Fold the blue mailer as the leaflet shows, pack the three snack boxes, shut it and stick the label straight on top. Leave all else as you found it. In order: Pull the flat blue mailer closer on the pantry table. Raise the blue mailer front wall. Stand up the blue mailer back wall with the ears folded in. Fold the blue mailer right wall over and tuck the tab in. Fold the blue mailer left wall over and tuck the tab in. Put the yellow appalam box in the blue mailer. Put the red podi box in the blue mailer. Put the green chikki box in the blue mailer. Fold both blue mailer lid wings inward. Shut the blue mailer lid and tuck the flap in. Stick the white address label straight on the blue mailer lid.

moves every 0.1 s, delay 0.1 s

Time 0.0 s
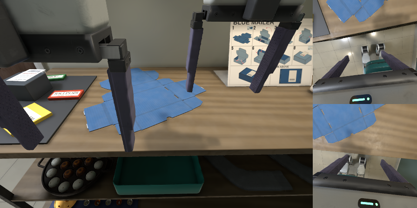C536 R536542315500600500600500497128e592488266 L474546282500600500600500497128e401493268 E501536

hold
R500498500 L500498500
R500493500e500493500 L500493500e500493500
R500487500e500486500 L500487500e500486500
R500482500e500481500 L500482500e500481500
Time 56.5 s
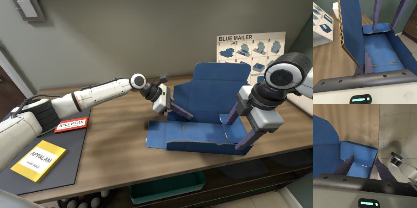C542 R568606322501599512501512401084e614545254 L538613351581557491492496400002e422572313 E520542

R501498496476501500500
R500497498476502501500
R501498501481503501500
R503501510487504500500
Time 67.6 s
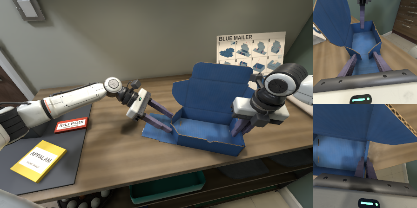C542 R576613327503599515597500477008e614545254 L517613341582553481478500403067e404572305 E520542

L523498495502495501500
R497489501498500494500 L530497492501496501500
R491469502496500484500 L530494492500499501500
R484457503495500477500e460467535 L521493495499501500500
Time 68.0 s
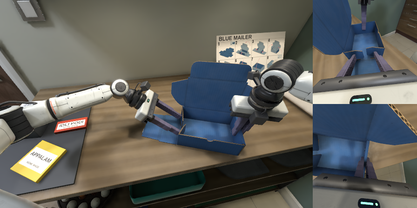C542 R575609328510599513597493477008e612543256 L526612339582555486483501402071e406572306 E520542

R481458504495500476500e452468535 L510493497499502500500
R480462505495500477500e446467530 L501494499
R478465505494500478500e437461525 L498494500
R475466506494500477500e427462520 L494494502499501500500
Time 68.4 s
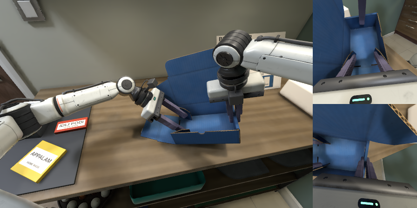C542 R567592330543590506589459479008e593529270 L529609338582555484481500402071e411572309 E520542

R471467506495500477500e420471514 L490494503
R477475505497500482500e435484507 L491496503
R489488503e469494502 L495498501
R499498501500499498500
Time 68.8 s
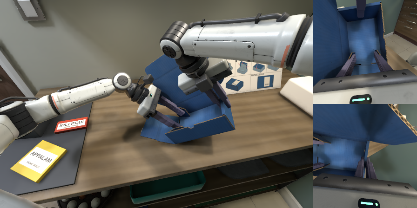C542 R557579332567574500573434483008e562517276 L526607339582555483480499402071e410571308 E520542

hold
hold
hold
R515514497502500510500 L487507503503500501497
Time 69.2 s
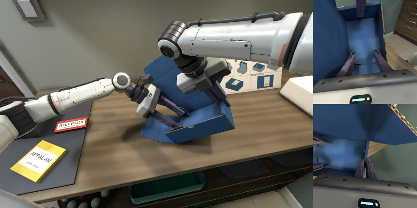C542 R557579332567574501573434483008e560516276 L526607339582555483480499402071e409570308 E520542

R528528494504500520500 L474513505505501502500
R531533493505500523500 L472508506502501503500e484493493
R525533494504500521500 L474500506499501502500
R519533495504501520500 L473496505498501502503
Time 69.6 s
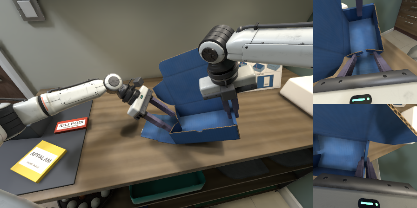C542 R567591330544590506589458480008e583517271 L516610341580558484479502402068e403570306 E520542

R516532496504501519500e546518477 L472495502498502502508
R514532496504500518500e540519476 L467490497499501502500
R511532497504500518500e535522477 L462486491500500502506
R508527498503500515500 L459486487500500502500
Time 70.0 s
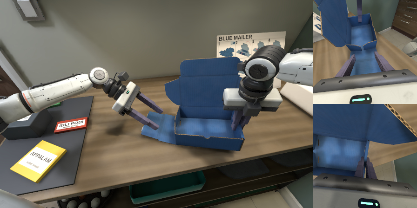C542 R574605328516598512597487478008e604524261 L502606341578560482478500402082e396565302 E520542

R505520499502500510500 L459490485500501502500
R502511500502500505500 L458505481501501502500
R501503500501500502500 L461522478500500502500
R501501499500500504500 L478530484500500502500
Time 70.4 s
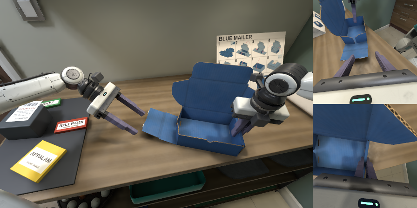C542 R576613328503599516598501478008e613532254 L484606333576562483478500402082e383558292 E520542

R502500499501500507500 L498530492500501502503
L516524495500501502500
L524514494e510510510
R499500501499500498500 L522496495500500501500e507502509
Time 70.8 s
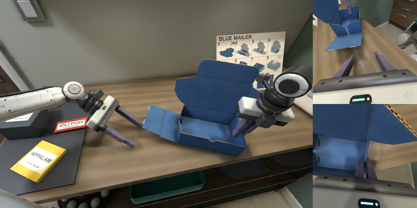C542 R576613327496598517597507478008e615533251 L485618329575564483477500403084e381559289 E520542

R498500501499500496500 L517482497502500502500
R498501500499500496500 L518479496510499504500
R498501500499500497500 L522481494518499506500
L522486494520498506500
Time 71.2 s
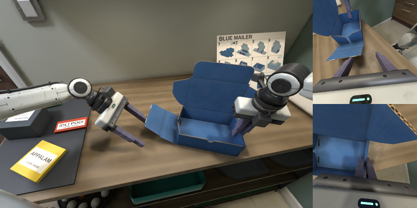C542 R576613328502599516598501478008e613532254 L495610327571571493478513403085e383557292 E520542

R498501500500502500500 L521491495519496505500
R496501499 L519495495517495505500
R494501499499503500500 L519496494516495507500
R490501498499504500500 L520497495517491513500
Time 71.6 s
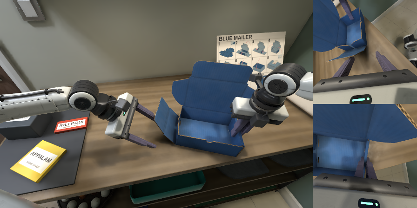C542 R575613327503599515597501477008e613532255 L502607325565575515482534408085e385557294 E520542

R486501496500505500500 L521495498519486517500e559513545
R485501496500506500500 L518493504515485518500e572505547
R484501496500506501500 L513494510507488519500
R485501497500505501500 L514497521498493520500
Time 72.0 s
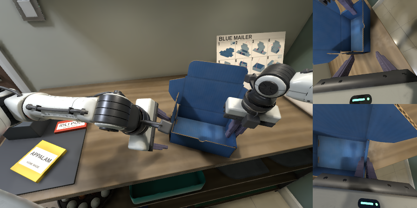C542 R569613326505599515595500469008e611531257 L510605324540581543488551415085e407562311 E520542

R488501497500504501500 L519497531491499519500
R491501499500502501500 L523499522489507518500
L523504505490514517500
L518508498486515514500
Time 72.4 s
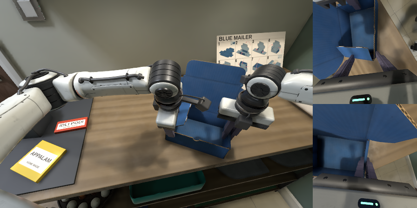C542 R566613325507599514593499463008e609531259 L519603334516593533473536411085e432556320 E520542

L512509498480513512500
L507506499484508507500
hold
hold
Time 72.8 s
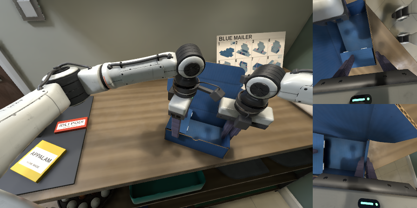C542 R565613325506599515593500463008e608531259 L523606333505599510455511411085e446554321 E520542

hold
hold
L498500499489499506500
L497499497478499511500e529488499
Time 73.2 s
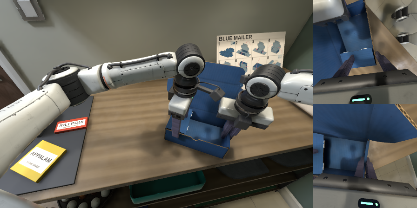C542 R565613325506599515593500463008e609531259 L523606333504600509455510411085e446554321 E520542

L499498498478498510500e528484498
L500498502483497508500e525485496
L503501512488495505500e528488495
L507505524493494503500e534491493
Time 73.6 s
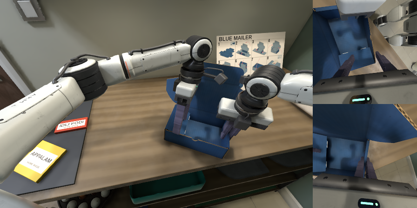C542 R565613325505599515593500463008e609531259 L523605333490597478460476412084e459548320 E520542

Re500498499 L506513525504494501500e514498496
L502521517517496498500e482505505
L498526510522498498500
L496529506519499500500
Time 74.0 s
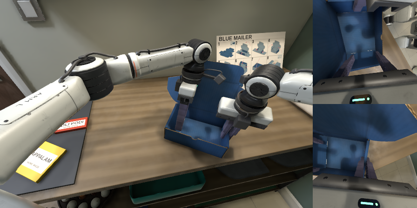C542 R565613325505599515593501463008e608530259 L525612341492599492466490407085e461548320 E520542

R503500498 L493524504513500503500
R507500497 L487512505507500503500
R510500497 L483503507503500503500
R513501496 L477502510501499504500
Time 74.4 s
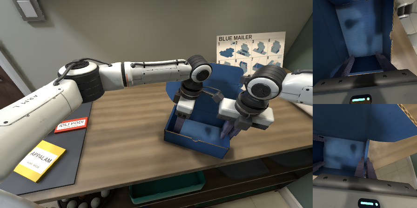C542 R565613325505599515594501465008e609530258 L523617342491599504465501406085e457550320 E520542

R516501495 L476506511
L477511511
R518501496 L477516510
L476518510
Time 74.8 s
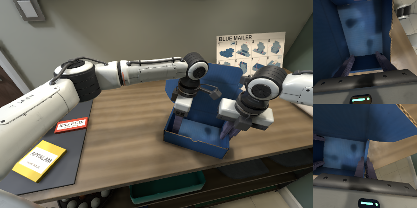C542 R564613325504599515594502465008e609530258 L523617342493600503465500406085e455550321 E520542

R515501497 L481507510508502504503
R505501500 L498483506518508495500
R502501501 L501471506526509491511
L500471506527506489500e469486502
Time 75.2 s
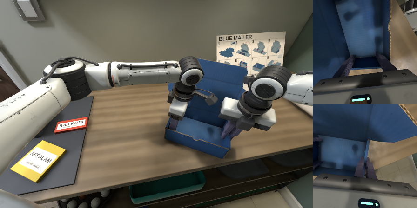C542 R565613325503599515593503463008e610531258 L521613344501597525460523412085e445548322 E520542

R505501498 L496478506520497491500e478488501
R507501497 L489490506509485497500e497497500
L488499506502483501500e506501500
R508501499 L490507505
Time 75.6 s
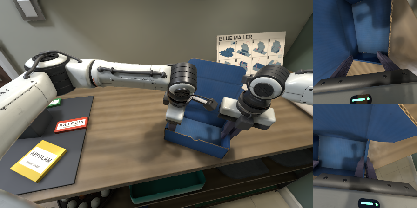C542 R565613324503599515593502464008e609531258 L520608346504591542476542412096e442546322 E520542

L492512503
L493515503
R505501500 L495519502
R502500502 L498524501500502504500
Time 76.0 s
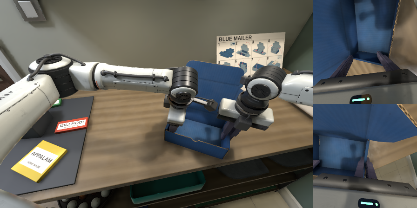C542 R565613325505599515593501464008e609531259 L520610346504590544478543413096e442548323 E520542

R500501502 L499525500
hold
L499524499
hold
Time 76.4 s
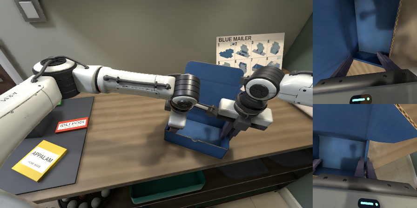C542 R565613325505599515593500463008e609531260 L520611347503588548478547415096e444548323 E520542

hold
L500509498
L502495497491502502495
R501501503 L502482497487503502500
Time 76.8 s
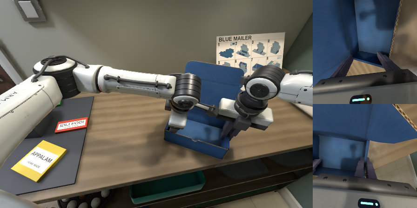C542 R565613325505599515593500464008e609531258 L520609345502589545477544413096e444547322 E520542

R500501502 L501474497485504502490
R495500504 L499479497483504502500
R491501508 L495487499483503503513
R489501511 L479487506487498502500
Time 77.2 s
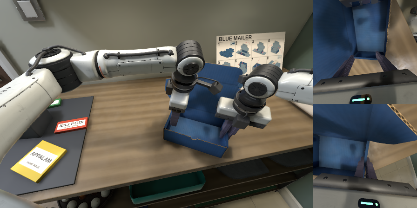C542 R563613326505599515593500464008e608531259 L520601345501597525472524407086e445543322 E520542

R490501510500500501522 L461484511491492500532e471492500
R493501506 L446485514495486498500e456494497
L438489513498482498510e448496493
L434494507499480499500
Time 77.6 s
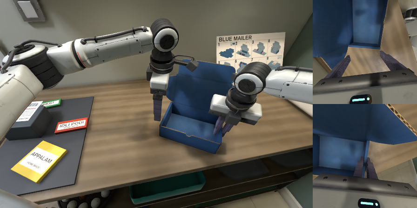C542 R560613329505599515593501464030e604532263 L497594350499599513490513401127e427540321 E520542

R501497500500500500506 L433496501499479499500
R500488498 L434500491498477499500
R499477496e501484496 L436503481498475499500
R499466496500499500500 L439505474498473499500
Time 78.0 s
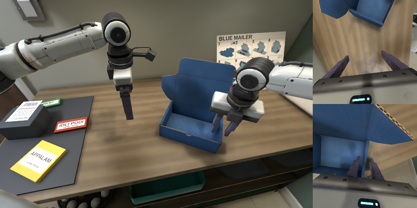C542 R560609329505599515593501464036e604530262 L472593348497599511520511403127e408541314 E520542

R500458497500497500500 L441507468497471498500
R504456500501492501500 L443508464497470498500
R508457503503486501503 L444509463497471498500
R511461506504480502500 L446510462497472498500
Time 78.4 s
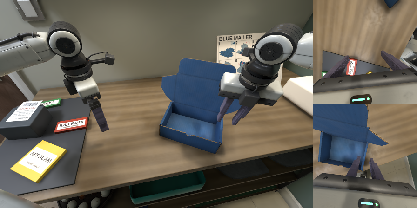C542 R562589329502598518597503476036e607521257 L442597332497600506565506424127e380542291 E520542

R512467507505476502500e512493485 L447511461497473498500
R513473508506474502500 L447511464497477499500
R513478508506473502500 L448511467497481499500
R514483508505473503500 L453511471498485499500e487494440
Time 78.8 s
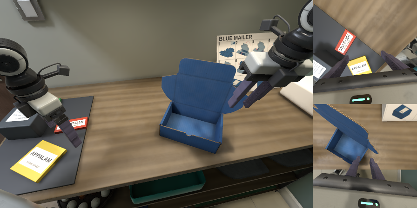C542 R567576332490596524599507515039e612520252 L419602316499600502588502452127e367539261 E520542

R514486509505474502500 L458511475498488500500e493498449
R513488509506474502500 L466510480499491500500
R513489509506473502500 L473509485499494500500
R514491509505473502500 L485505492
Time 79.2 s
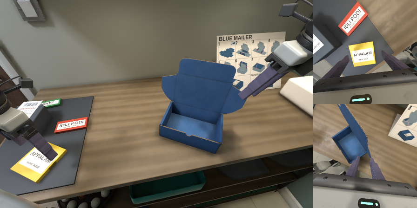C542 R573571335478594525587508548039e615523250 L405606307500600501593500464127e365538245 E520542

R514493509505474502500
R512496508505478502500
R510496507504483501500
R505498504502491500500
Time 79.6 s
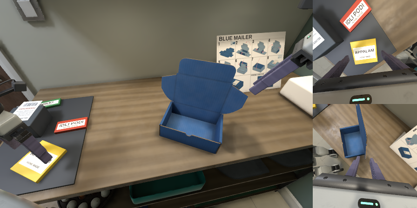C542 R579567339465591521562505578039e613527253 L402607306500600500594500465127e365537241 E520542

R501499501501497500500
hold
hold
L500510500
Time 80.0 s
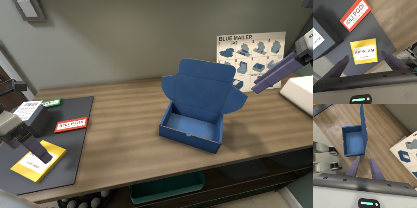C542 R579567339464591521559505580039e612527254 L402607306500600500594500465127e365537241 E520542

L499519501
L499522501
L500522500
L500518500
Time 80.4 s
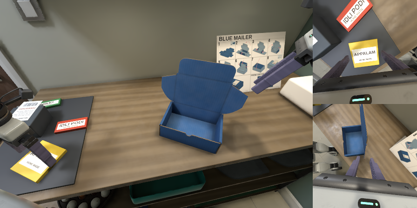C542 R579567339464591521560505580039e613527254 L402616306500600500594500465127e365536242 E520542

L500513500
hold
L500501500
hold
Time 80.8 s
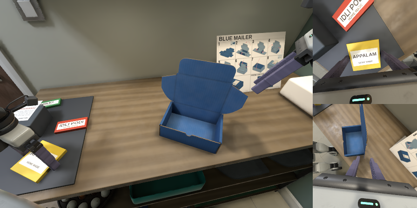C542 R579567339464591521560505580039e612527254 L402619306500600500594500465127e365536243 E520542

L500500500500500500497
hold
hold
L500500500500500500497
hold
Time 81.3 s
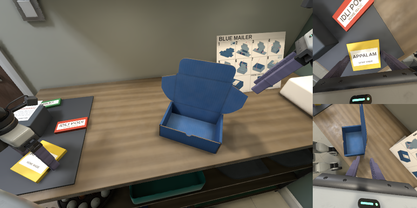C542 R579567339464591521560505580039e613527254 L402619306500600500594500465121e365536243 E520542

L500500500500500500497
hold
L500500500500500500497
hold
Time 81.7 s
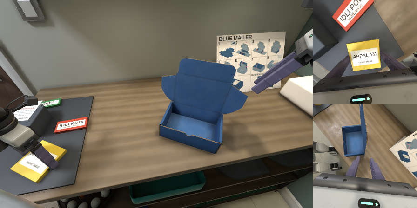C542 R579567339464591521560505580039e613527254 L402619306500600500594500465115e365536243 E520542

L500500500500500500497
hold
hold
L500500500500500500497
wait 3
L500492500
L501482501e499504495
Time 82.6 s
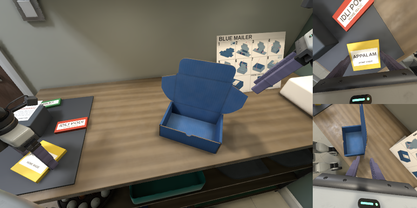C542 R579567339464591521560505580039e613527253 L402619306500600500594500465113e365536243 E520542

Re500496499 L506473504
L515468508
L531472518
L545480528
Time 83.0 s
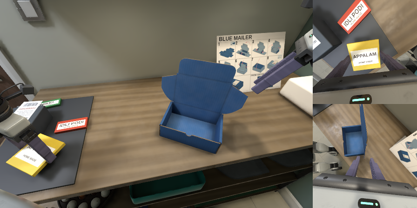C542 R579567339464591521560505580039e613526253 L405608308500600500594500465113e365538245 E520542

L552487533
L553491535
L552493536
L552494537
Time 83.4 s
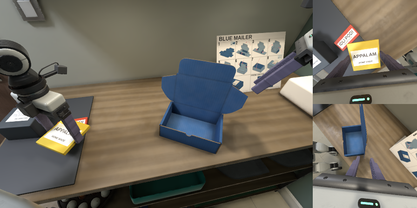C542 R579567339465591521560505580039e613526253 L427602322499600499594500465113e370541273 E520542

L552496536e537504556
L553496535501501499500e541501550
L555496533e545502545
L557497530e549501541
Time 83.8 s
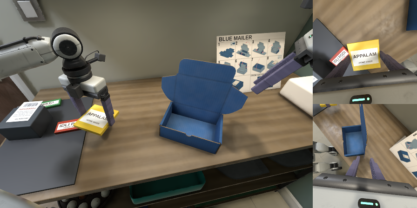C542 R579567339465591521560505580039e613526253 L453599339500600499594500465113e392543304 E520542

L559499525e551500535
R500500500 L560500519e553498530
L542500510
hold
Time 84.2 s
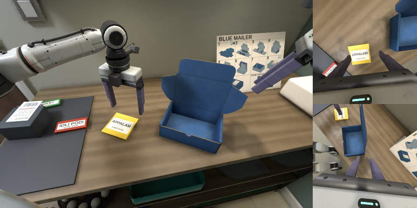C542 R579567339464591521560505580039e612526253 L479598349500600499594500465111e413542316 E520542

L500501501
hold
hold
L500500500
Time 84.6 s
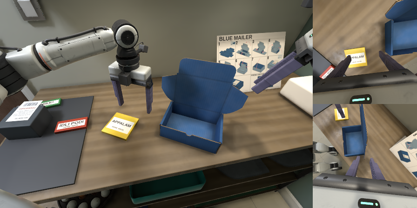C542 R579567339464591521560505580039e613526253 L480598349500600500594500465111e413543316 E520542

L497500499500500500515
L492500498
L480506495500500500517
L463515491
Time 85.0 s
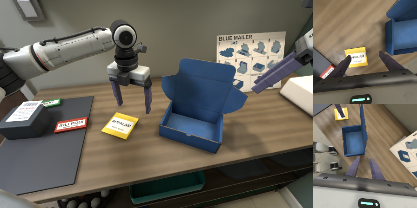C542 R579567339464591521560505580039e612526253 L478598349500600500594500465111e412543316 E520542

L460522490
L473523492
L488517496
L497508499
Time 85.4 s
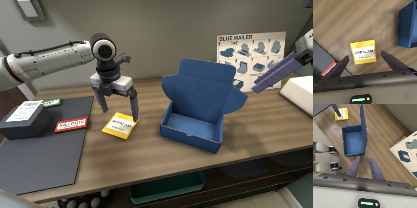C542 R579567339464591521560505580039e613526253 L464607345500600500594500465128e399546309 E520542

L499502500
hold
hold
L500509500
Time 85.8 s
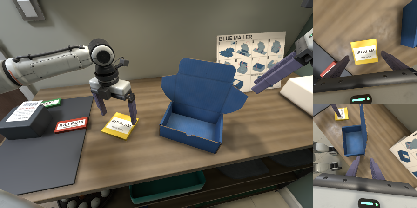C542 R579567339464591521560505580039e612526253 L463609345500600500594500465128e398547308 E520542

L501518500
L500523499
L500523500
L500519500
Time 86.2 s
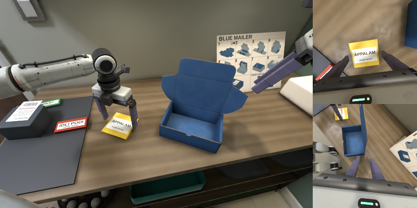C542 R579567339464591521560505580039e612526253 L463618345500600500594500465128e398550308 E520542

L500513500
L500507499
hold
hold
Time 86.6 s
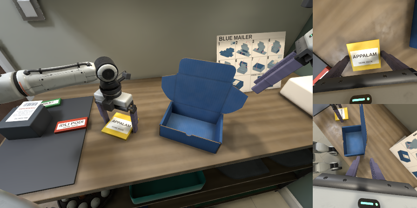C542 R579567339464591521560505580039e612526253 L463622345500600500594500465128e398551307 E520542

L500500501500500500497
hold
hold
hold
hold
